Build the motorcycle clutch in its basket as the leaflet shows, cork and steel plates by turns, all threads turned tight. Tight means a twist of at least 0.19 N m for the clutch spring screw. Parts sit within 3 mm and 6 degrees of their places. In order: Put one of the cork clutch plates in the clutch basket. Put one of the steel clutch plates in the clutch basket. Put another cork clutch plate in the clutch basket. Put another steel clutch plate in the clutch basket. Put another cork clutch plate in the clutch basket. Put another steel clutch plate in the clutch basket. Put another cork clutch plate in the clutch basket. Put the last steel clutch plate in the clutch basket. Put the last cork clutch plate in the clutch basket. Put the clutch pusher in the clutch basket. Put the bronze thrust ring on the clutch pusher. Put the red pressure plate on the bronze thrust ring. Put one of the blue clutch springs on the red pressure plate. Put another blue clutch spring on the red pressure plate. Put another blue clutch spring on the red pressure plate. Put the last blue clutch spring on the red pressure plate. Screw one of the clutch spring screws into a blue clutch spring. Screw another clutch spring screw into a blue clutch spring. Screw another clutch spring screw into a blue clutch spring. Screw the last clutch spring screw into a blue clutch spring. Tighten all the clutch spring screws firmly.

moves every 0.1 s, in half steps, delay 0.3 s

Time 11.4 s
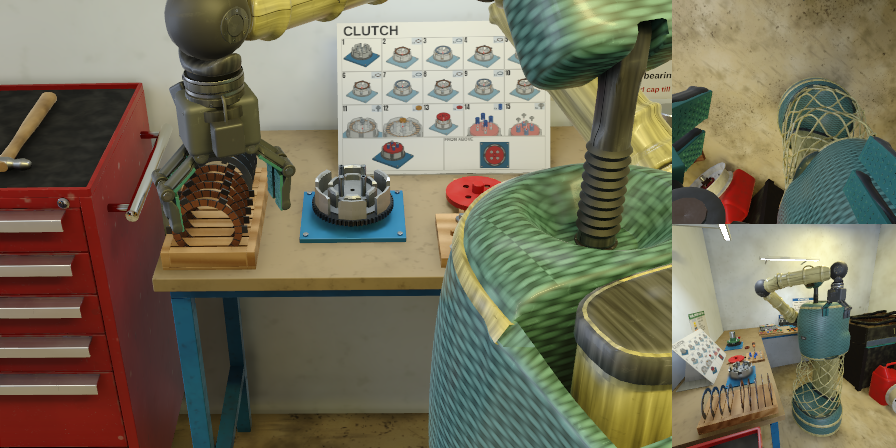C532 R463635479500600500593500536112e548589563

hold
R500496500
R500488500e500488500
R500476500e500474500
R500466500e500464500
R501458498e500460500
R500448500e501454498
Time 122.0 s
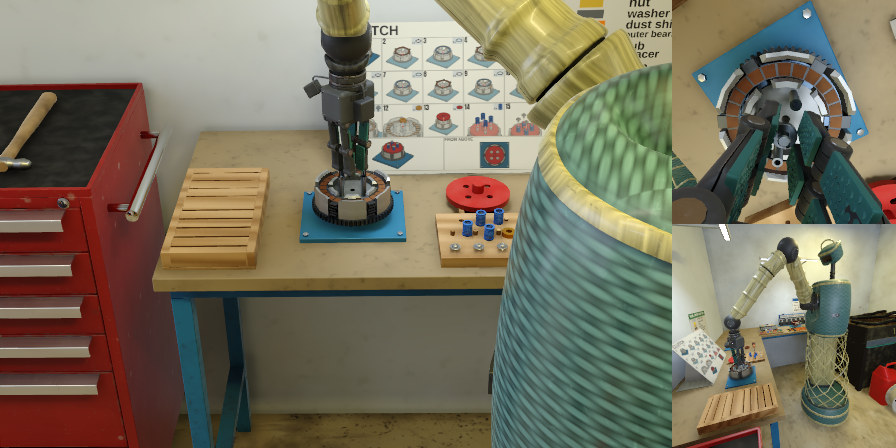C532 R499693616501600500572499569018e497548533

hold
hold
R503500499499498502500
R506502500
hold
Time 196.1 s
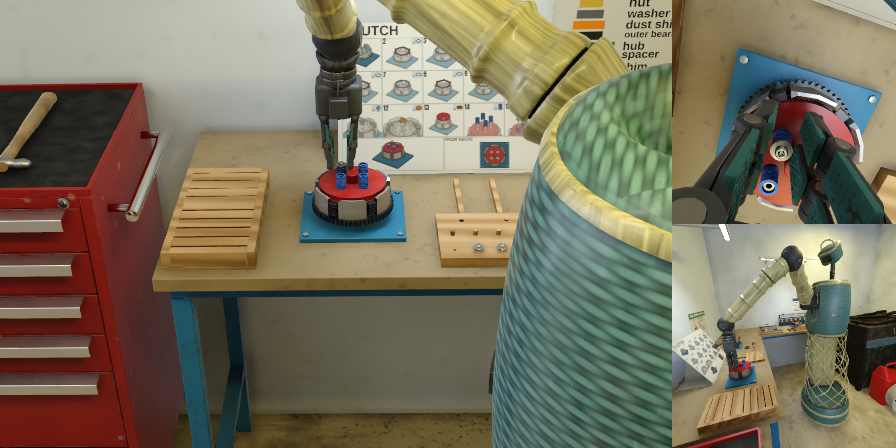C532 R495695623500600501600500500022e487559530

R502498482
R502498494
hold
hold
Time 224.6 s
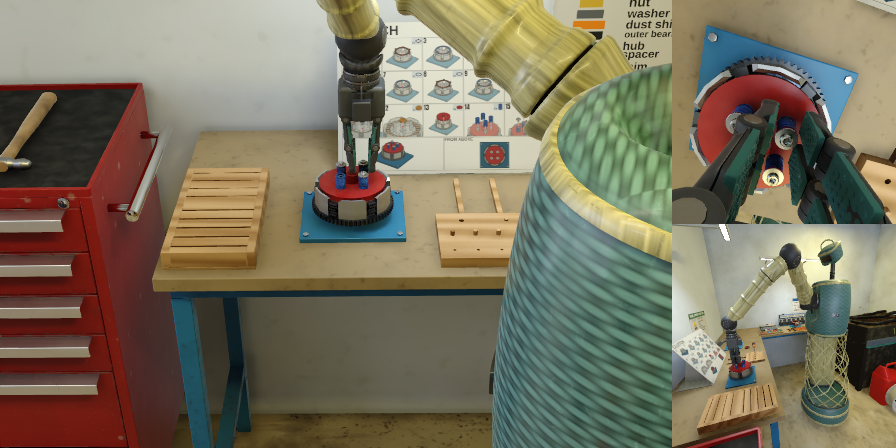C532 R505694620500600500600500500022e490556531

R504500495
hold
hold
R506498508
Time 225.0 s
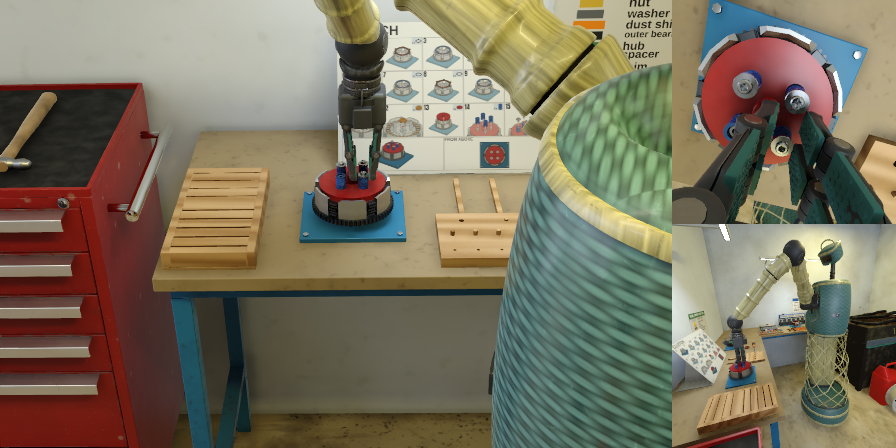C532 R505694613500600500600500500021e489553527

R509498518
R506500532
R506500546
R505500554e502526526
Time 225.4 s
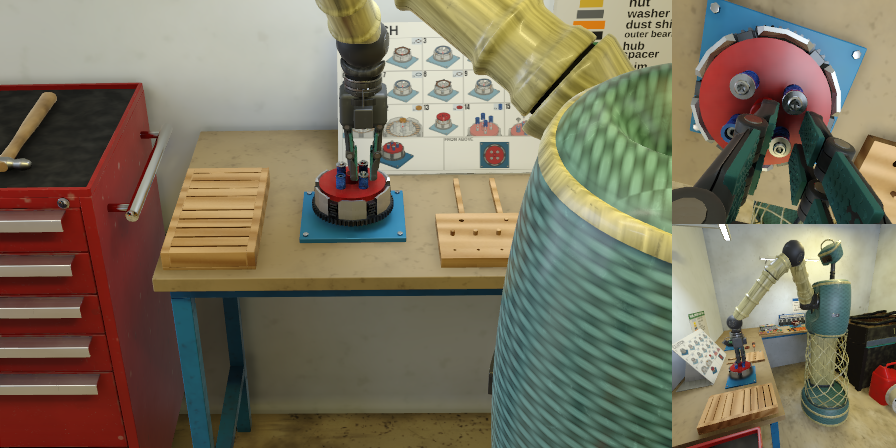C532 R506694614500600499600500500022e490553528

R504500550
R499500540
R498500525
R492498504
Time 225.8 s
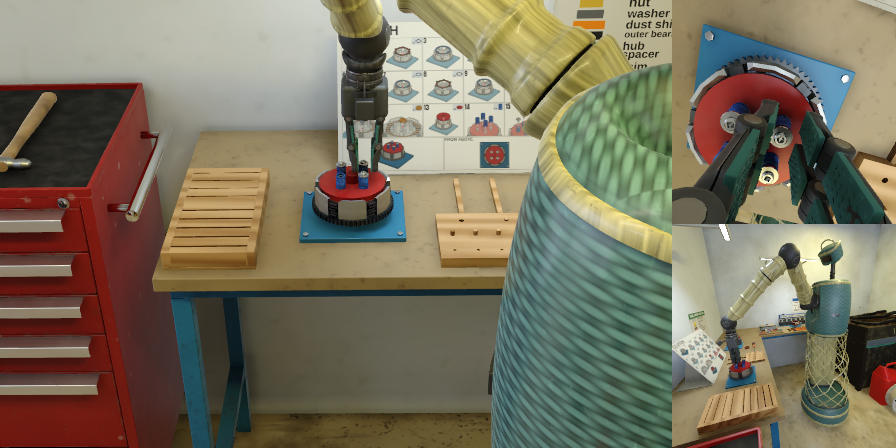C532 R506694622499600499600501500022e491557533

R487498483
R489496465
R495496452
R492496447e488480466
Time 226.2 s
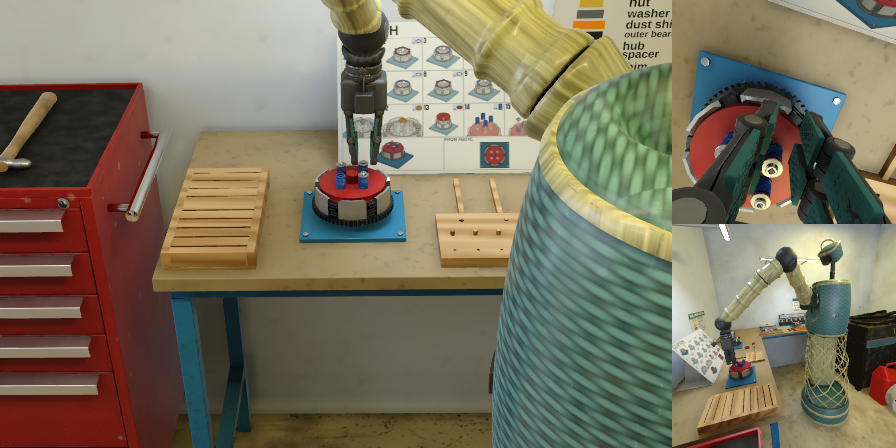C532 R506695628500600499600500499021e492560536

R494498448e488482466
R497498457
R501498473
R507498492
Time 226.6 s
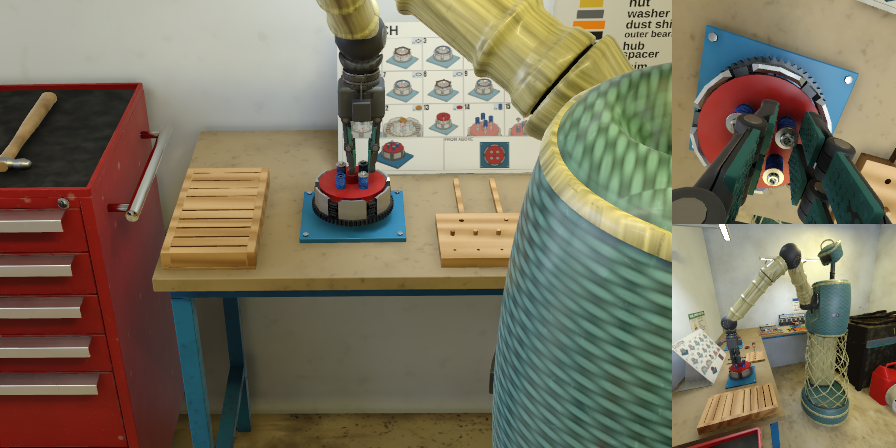C532 R505694620500600500600500500023e490556531

R513498513
R510500533
R506500546
R504500552e504524527
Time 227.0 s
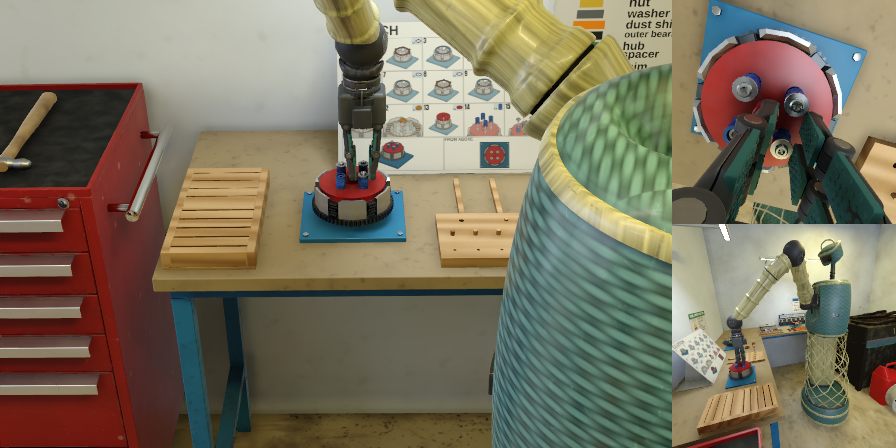C532 R505694614500600500600500500021e489554528

R502500549e502526526
R500500538e502520520
R496500524e501514511
R492498504e495504496
